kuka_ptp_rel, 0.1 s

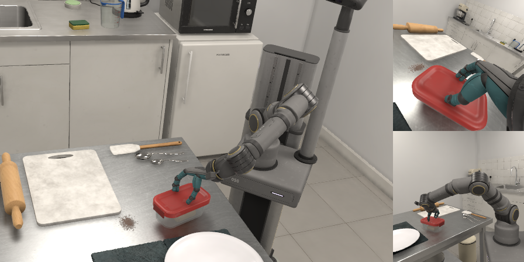R joints 136 -42 123 91 -14 62 128, 523 -119 80, 33 -25 -91, -48 -88 6, 49, tips 13 8 104, 18 70 105, 4 70 105. Torso joints 506. Camera 1655 250 956, -83 -26 -49, -37 92 13

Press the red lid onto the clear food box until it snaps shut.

PTP_REL {A1 -0.18, A2 0.25, A3 -0.29, A4 -0.26, A5 -0.01, A6 0.44, A7 -0.30}
GRIP(52.4)
SET_thumb({thumb_x 0.0, thumb_y -1.7, thumb_z 0.0})
SET_index({index_x 0.5, index_y 1.0, index_z 0.0})
SET_middle({middle_x -0.6, middle_y 1.2, middle_z 0.0})
